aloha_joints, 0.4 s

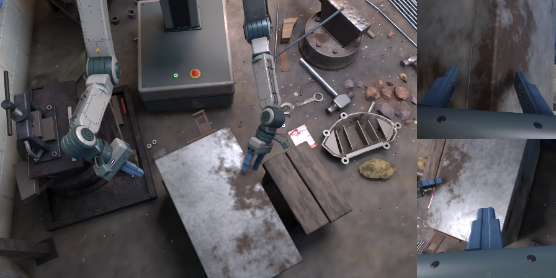R joints 44 2 78 39 -102 157, 741 -133 661, 25 59 -77, 65 -69 -32, 0. L joints 12 9 76 50 -44 16, 684 231 387, 71 -43 -56, 24 -60 77, 70. Torso joints 427. Camera 1026 92 1703, -34 -1 -94, 7 100 -3
[0.212, 0.158, 1.324, 0.868, -0.772, 0.271, 0.63, 0.773, 0.029, 1.364, 0.675, -1.773, 2.741, 0.00, 0.427]

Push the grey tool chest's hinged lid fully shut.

[0.214, 0.160, 1.301, 0.885, -0.762, 0.251, 0.63, 0.775, 0.028, 1.360, 0.674, -1.772, 2.740, 0.00, 0.427]
